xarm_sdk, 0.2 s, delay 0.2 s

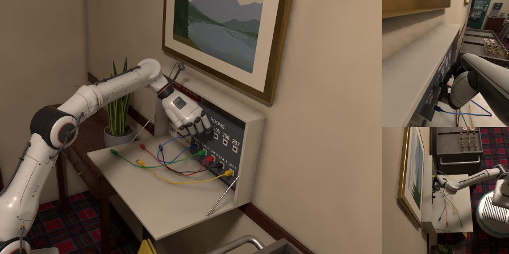R 712 334 191, 50 20 -84, 35 -94 -1, 1, tips 25 49 155, 27 78 158, 9 64 89, -14 61 79, -31 60 72. Base. Camera 298 -845 821, 27 86 -44, 96 -26 7
arm.set_servo_cartesian([711.9, 334.5, 191.0, -179.3, -32.5, 20.1])
arm.set_gripper_position(6)
arm.move_thumb(25.4, 48.8, 154.8)
arm.move_index(27.1, 78.4, 157.7)
arm.move_middle(9.1, 63.8, 89.1)
arm.move_ring(-14.3, 61.3, 79.0)
arm.move_little(-31.3, 59.8, 71.8)
base.move(0.0, 0.0, 0.0)

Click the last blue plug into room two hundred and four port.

arm.set_servo_cartesian([714.1, 335.7, 189.8, -179.3, -32.6, 20.1])
arm.set_gripper_position(1)
arm.move_thumb(28.2, 67.5, 145.6)
arm.move_index(29.2, 60.9, 147.2)
arm.move_middle(9.1, 63.1, 88.8)
arm.move_ring(-14.9, 61.1, 79.1)
arm.move_little(-30.7, 59.7, 71.9)
base.move(0.2, 0.1, 0.0)
